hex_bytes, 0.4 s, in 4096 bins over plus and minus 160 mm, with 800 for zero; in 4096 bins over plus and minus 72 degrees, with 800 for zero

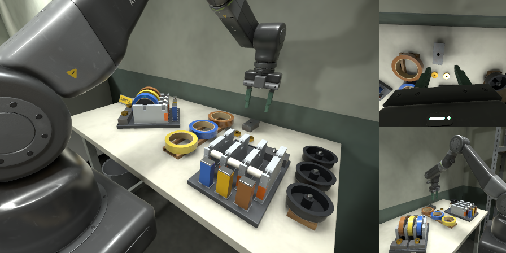R 244 230 598, 0 100 -1, 85 0 -53, 58. Base. Camera 331, 0 46 89, 100 -1 0

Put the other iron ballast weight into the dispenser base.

8F07669AC7FD80290D795800800800
